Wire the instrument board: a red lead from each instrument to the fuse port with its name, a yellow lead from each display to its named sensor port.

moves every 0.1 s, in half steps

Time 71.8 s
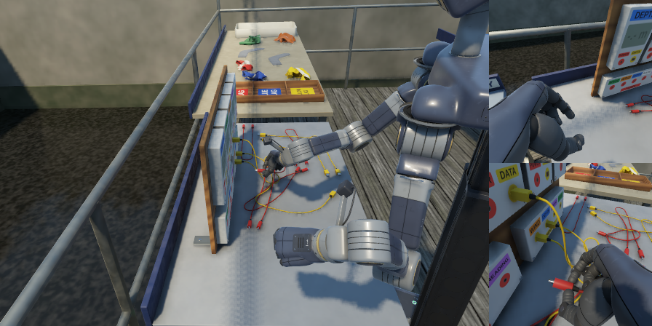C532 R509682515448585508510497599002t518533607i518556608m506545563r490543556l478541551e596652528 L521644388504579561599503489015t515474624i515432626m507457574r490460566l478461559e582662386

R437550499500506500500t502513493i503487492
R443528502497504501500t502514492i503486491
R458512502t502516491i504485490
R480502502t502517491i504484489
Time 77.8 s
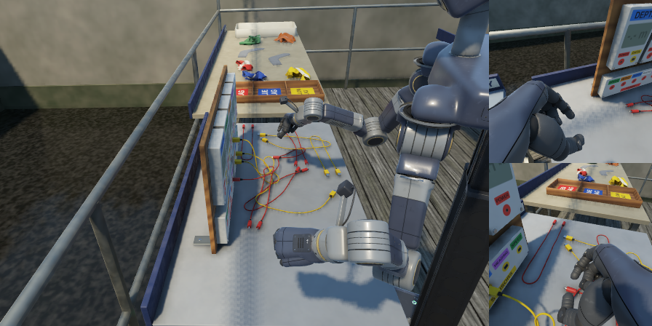C532 R529667565446584509511497599011t517528606i517566608m506543574r490540566l479539559e622660549 L521644388504579562599503489015t515474624i515432626m507457574r490460566l478461559e582662386

R551574559
R547578553500500500500
R535582545
R521580537e536514472
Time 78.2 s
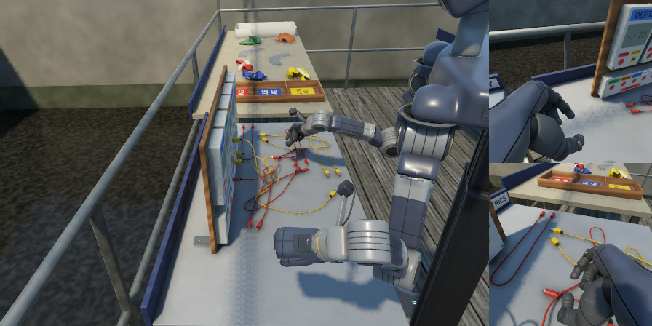C532 R538684576446584508510497599011t517528606i517566608m506543574r490540566l479539559e638667540 L521644388504579562599503489015t515474624i515432626m507457574r490460566l478461559e582662386

R501564524
R486544512
R488522503
hold
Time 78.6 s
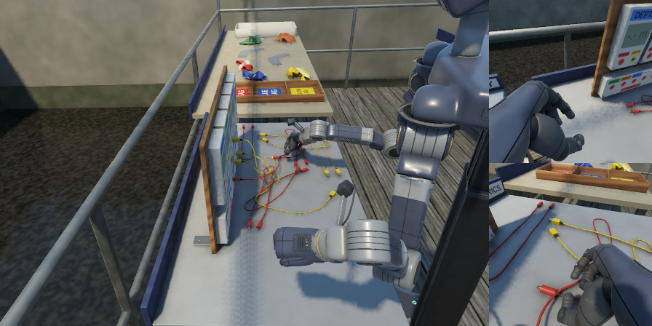C532 R537695580446584509510497599011t517528606i517566608m506543574r490540566l479539559e639667540 L520644388504579561599503489015t515474624i515432626m507457574r490460566l478461559e582662386

hold
R503498499
R497500501
R473510506
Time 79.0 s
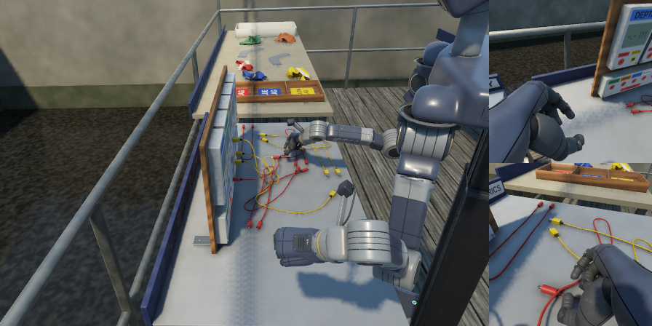C532 R536695580446584509511497599011t517528606i517566608m506543574r490540566l479539559e638667540 L521644388504579562599503489015t515474624i515432626m507457574r490460566l478461559e582662386

R446518509
R442528508
R454536506
R474536504
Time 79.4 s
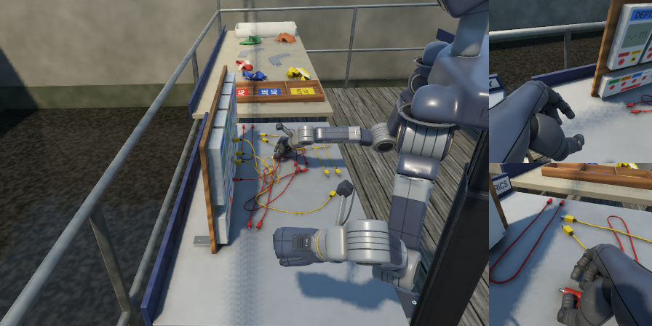C532 R525701581446584509511497599011t517528606i517566608m506543574r490540566l479539559e628663546 L520644388504579561599503489015t515474624i515432626m507457574r490460566l478461559e582662386

R493530501
R511520500e506502501
R522508499e519506497
R530508496m500500501
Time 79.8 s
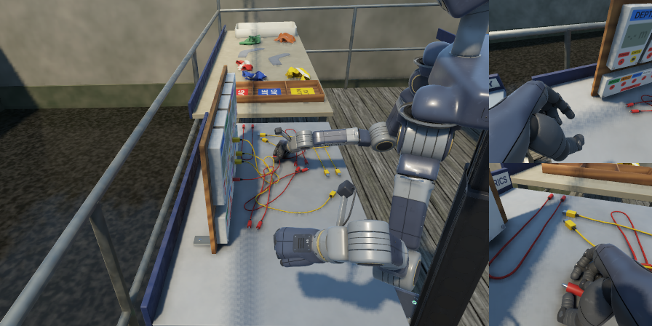C532 R525705582446584509511496599011t517528606i517566608m506543573r490540566l479539559e629663546 L521644388504579562599503489015t515474624i515432626m507457574r490460566l478461559e582662386

R529508497m500500502
R519504497
Rt500499500
R506504501
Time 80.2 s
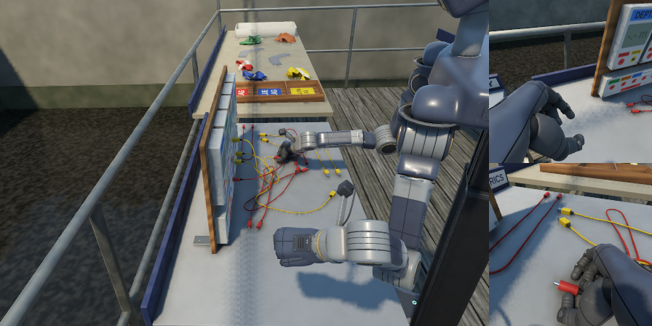C532 R529706581446584509511496599011t517528606i517566608m506543575r490540566l479539559e632665544 L521644388504579562599503489015t515474624i515432626m507457574r490460566l478461559e582662386

hold
hold
hold
R516478498499500502500t500498500i500501500
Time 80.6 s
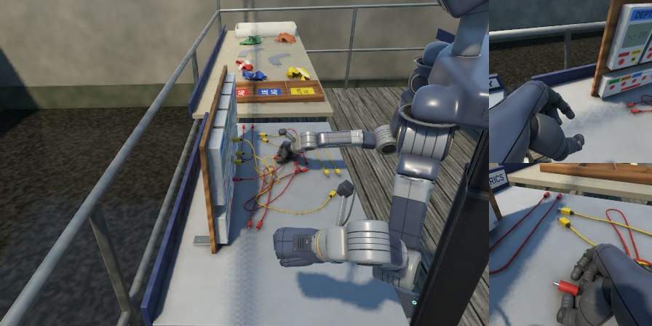C532 R529706581446584509510496599012t518528606i517566608m506543575r490540566l479539559e632665544 L521644388504579562599503489015t515474624i515432626m507457574r490460566l478461559e582662386

R524460495500500504500
R513478495501498509500
R501512494501496509500
R495526496
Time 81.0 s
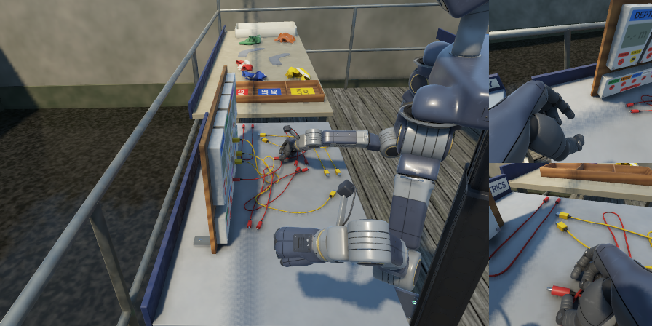C532 R531702580442581508509497600014t518526606i517567608m506543575r490540566l479539559e636667541 L521644388504579562599503489015t515474624i515432626m507457574r490460566l478461559e582662386

R494526499
R497516501
hold
Rt499501501
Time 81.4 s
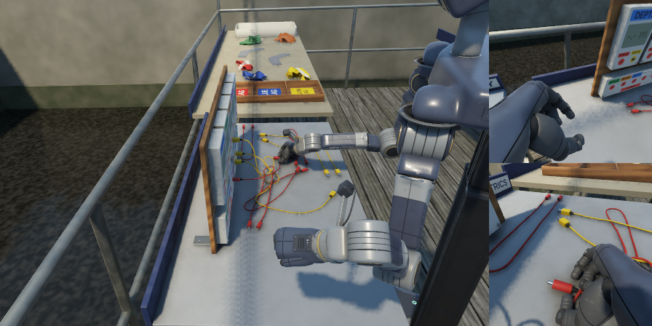C532 R530705580442581508509496600014t518526606i517567608m506543575r490540566l479539559e636667541 L521644388504579562599503489015t515474624i515432626m507457574r490460566l478461559e582662386

Rl499500501
hold
Rt499504500i500496500
Rt500505500i501495500
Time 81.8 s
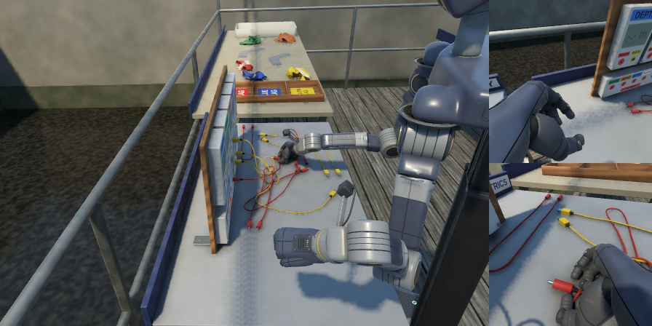C532 R530705580442581508509496600013t518527607i517566608m506543575r490540566l478539560e636667541 L521644388504579562599503489015t515474624i515432626m507457574r490460566l478461559e582662386

Ri501495500
Rt499500500i500495500l501500500
Rt499499499i500495500
Ri501495500
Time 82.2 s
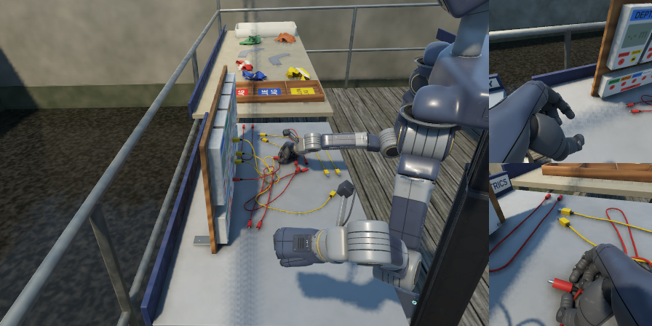C532 R530705580442581508509496600009t518528607i518560608m506543575r490540566l479539560e636667541 L521644388504579562599503489015t515474624i515432626m507457574r490460566l478461559e582662386

Ri501495500
Ri501495500
Rt499502500i500498499m500500499
Rt500509498i501494496m500500498r500500498l500500498
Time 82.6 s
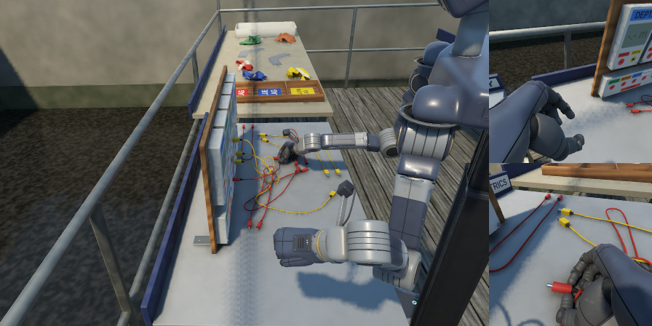C532 R530705580442581508509496600007t518527606i519555608m506543574r490540566l479539559e636667541 L521644388504579562599503489015t515474624i515432626m507457574r490460566l478461559e582662386

Rt501515494i502489492m500500497r500500497l500500497
Rt501518491i503485490m500500497
R503500499t501517491i503484490m500500497r500500497l501500497
R503484499t500517491m500500497r500500497e501498507
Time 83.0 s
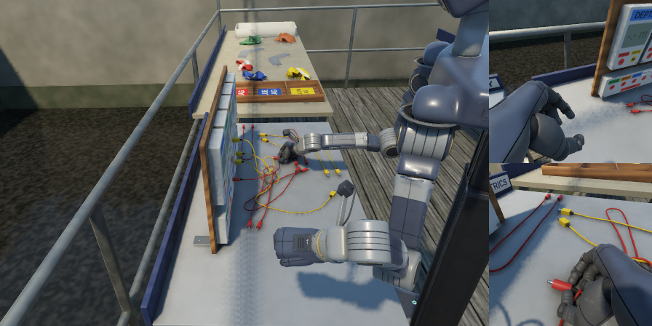C532 R530705580442581508509496600002t519532607i519555608m506543571r490540563l479539556e636667541 L521644388504579562599503489015t515474624i515432626m507457574r490460566l478461559e582662386

R501460498t500517490i504482488m500500497r500500497l501501498e500496511
R497430497t500513493i503485491m500500497r500500497l500500498e494494513
R497412492t499509495i502489494m500500497l500500498e486490518
R494404482t499508495m500500497r500501497l500500498e476484525
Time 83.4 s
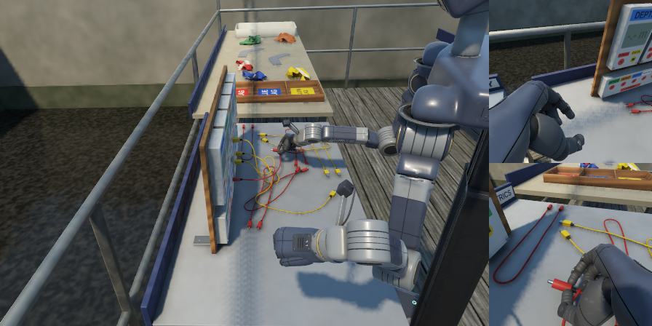C532 R529692579442581508509496600002t519533607i518555609m507543567r491540560l479539553e635665543 L521644388504579562599503489015t515474624i515432626m507457574r490460566l478461559e582662386

R491404476501500498500m500500497l500501498e466480529
R487404470499502497500t500510494i503487493e452474532
R483406464499502497500t500509495i503488494m500501498r499501498l500501499
R479414452500502496500l500501499
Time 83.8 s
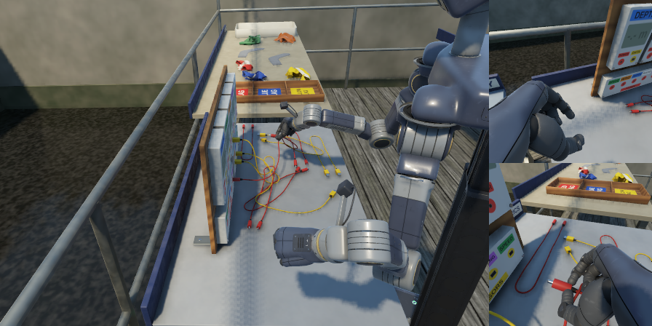C532 R526672572443582509510497599002t519533607i518555610m507544564r490541557l479540551e625660550 L521644388504579562599503489015t515474624i515432626m507457574r490460566l478461559e582662386

R478422440500502496500m500501499r499501499
R478424434498504495500r500502499l500501500
R475432437498504495500e420454503
R451460453t500510494i503488492e424452496
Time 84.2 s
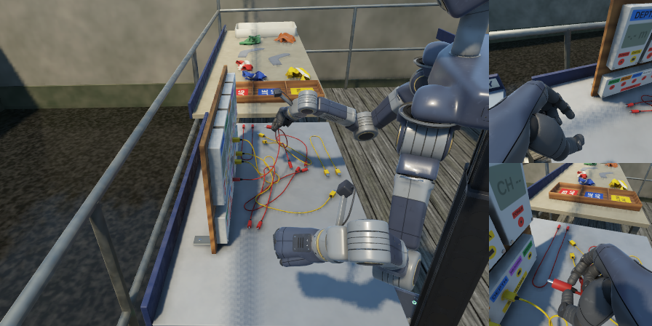C532 R521655558447584509512497599002t519533608i518555610m507545563r490543556l478542551e609652551 L521644388504579562599503489015t515474624i515432626m507457574r490460566l478461559e582662386

R425490472499502497500t500512493i503486491e430456485
R418510489t500514492i503485490e441462481
R424518500t500515491i504483489e453468482
R441520505t501517490i504482487
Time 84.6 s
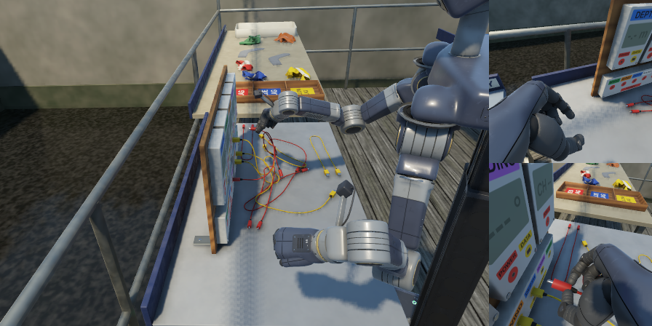C532 R504656555448585509513497599002t519533608i519555610m507545563r490543556l478542551e595643547 L520644388504579562599503489015t515474624i515432626m507457574r490460566l478461559e582662386

R459514504t501519489i504481486
R481508503
Rt500517490i504482488
Rt500512493i503486491m500501499
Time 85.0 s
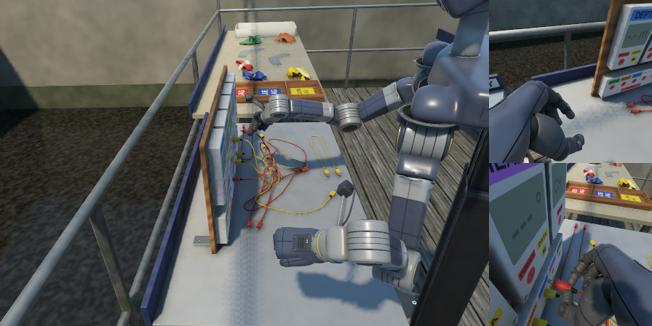C532 R498658555448585509513497599002t519533608i518555610m507545563r490543556l478542551e592641545 L521644388504579562599503489015t515474624i515432626m507457574r490460566l478461559e582662386

Rt499509494i502489493
hold
hold
Rt501509495i497488492m500500501
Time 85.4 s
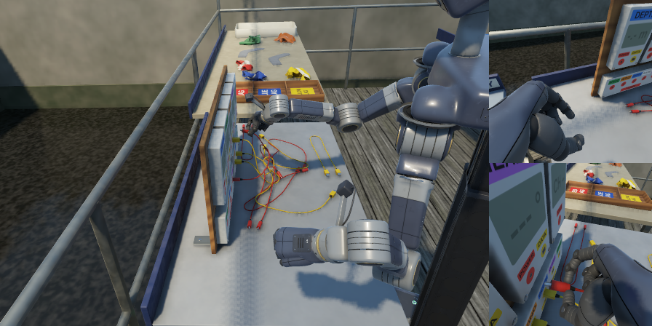C532 R498659555448585509513497599002t516533608i525555610m507546562r490543556l478542551e592641546 L521644388504579562599503489015t515474624i515432626m507457574r490460566l478461559e582662386

R503498503
hold
Rt504509495
hold
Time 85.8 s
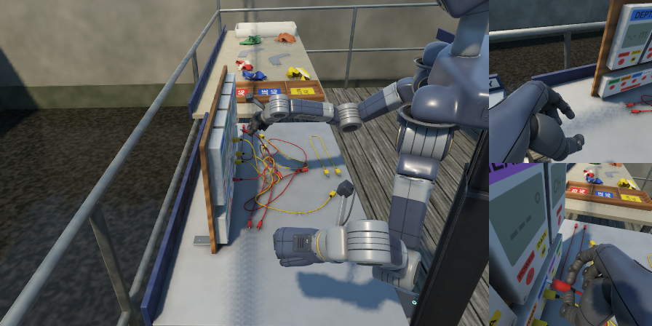C532 R498658555448585509513497599003t517533608i522555610m507546563r490543556l478542551e592641546 L521644388504579562599503489015t515474624i515432626m507457574r490460566l478461559e582662386

hold
hold
hold
hold
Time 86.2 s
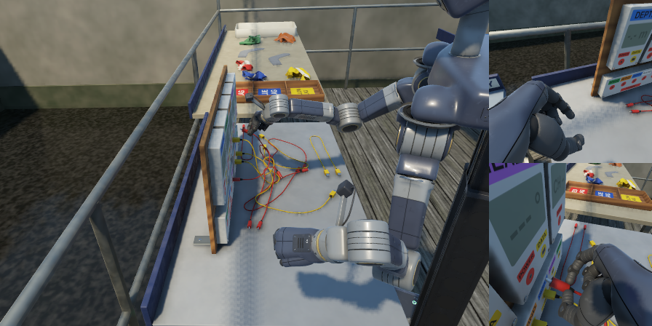C532 R498658555448585509513497599003t518533608i522555610m507546563r490543556l478542551e592641546 L521644388504579562599503489015t515474624i515432626m507457574r490460566l478461559e582662386

hold
hold
hold
hold
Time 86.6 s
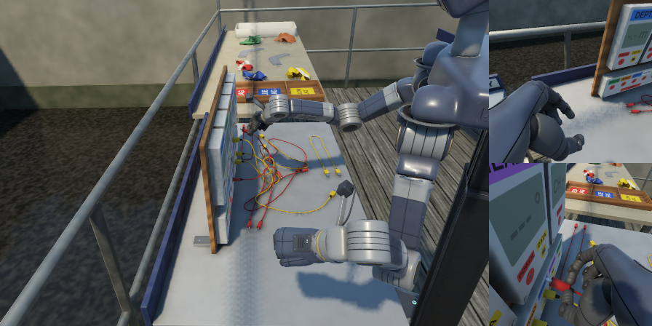C532 R498658555448585509513497599003t518533608i522555610m507546563r490543556l478542551e592641546 L521644388504579562599503489015t515474624i515432626m507457574r490460566l478461559e582662386

hold
hold
hold
hold
hold
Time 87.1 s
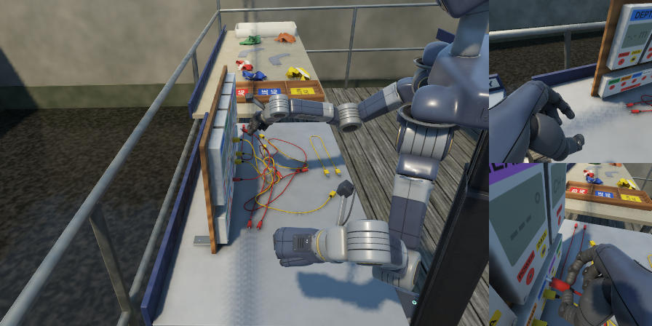C532 R498658555448585509513497599003t519533608i522555610m507546563r490543556l478542551e592641546 L521644388504579562599503489015t515474624i515432626m507457574r490460566l478461559e582662386

R485506504502496501500
R470510509502492501500
R471506507
R481502503t503510495
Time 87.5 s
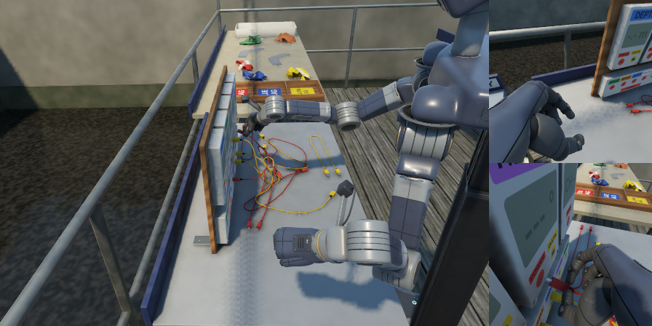C532 R493660556448585508510496599003t519533608i522555610m507546563r490543556l478542551e590639545 L520644388504579562599503489015t515474624i515432626m507457574r490460566l478461559e582662386

R489498500
R496496500
R498492499t503511494i500487491
R500486500t503512493i500486490
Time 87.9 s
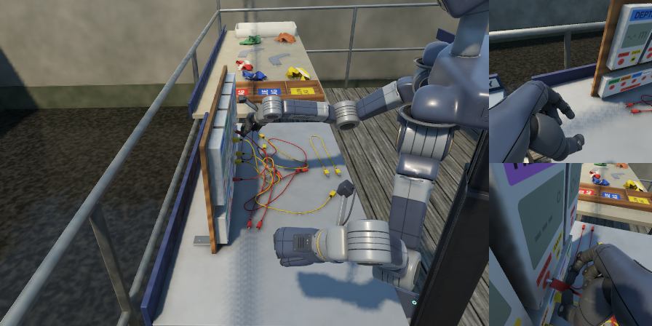C532 R491660557448585508510496599003t519532608i520555610m507546563r490543556l478542551e589638544 L521644388504579562599503489015t515474624i515432626m507457574r490460566l478461559e582662386

R500482500t503514491i502485489
R502484501t502513493i503487492
R497486501t501515491i503486490
R497494503t498512494i502490494
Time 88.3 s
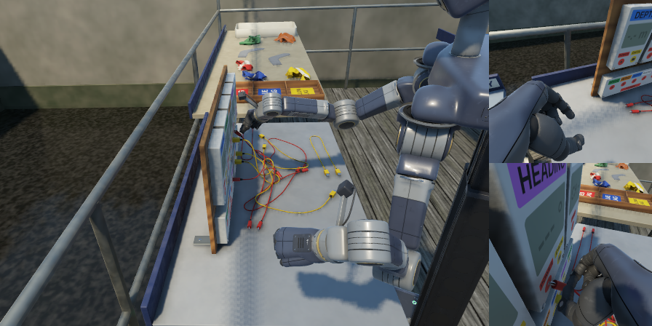C532 R490657556447585508510496599000t521538605i520548606m507546563r490543556l478542551e588637544 L521644388504579562599503489015t515474624i515432626m507457574r490460566l478461559e582662386

Rt498513493i502489493
Rt499515492i503488492
Rt500515491i503488491
hold
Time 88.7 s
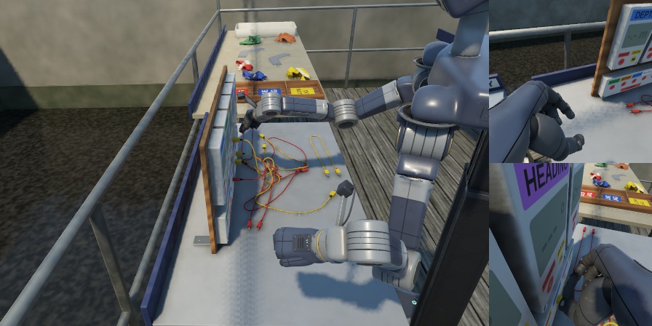C532 R490657556447585508510496599000t521539606i520548606m507546563r490543556l478542551e588636544 L521644388504579562599503489015t515474624i515432626m507457574r490460566l478461559e582662386

Rt500515490
Rt499512493i502491493m500500498r500501498l500501498
Rt498506496i501496497m500501497
Rt497501499i500500499r499501498
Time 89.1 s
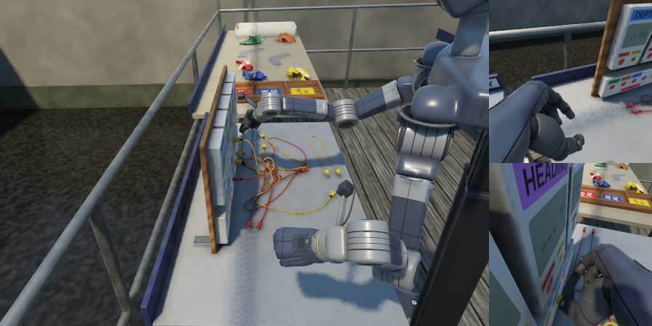C532 R490657557447585508510496599000t520539606i520549606m507546561r490544554l478543549e588636544 L520644388504579562599503489015t515474624i515432626m507457574r490460566l478461559e582662386

Rt498499499i500502500m500499500r499500500
Rt498493500i499510501m500498506r500499501l501498503
Rt499487502i498517501m500498511r500498506l501498506
Rt499486502i498518501m500497509r500497510l501497507
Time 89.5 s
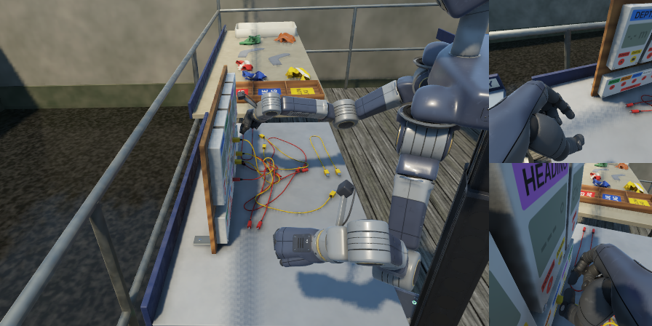C532 R490657557447585508510496599004t518532606i519559607m507544566r490542556l478541552e588636544 L521644388504579562599503489015t515474624i515432626m507457574r490460566l478461559e582662386

Rt499491501i498511500m500499508
Rt499497499i499504500
Rt500500499r500500502l500500502
Rr500500502
R502496501l500500502
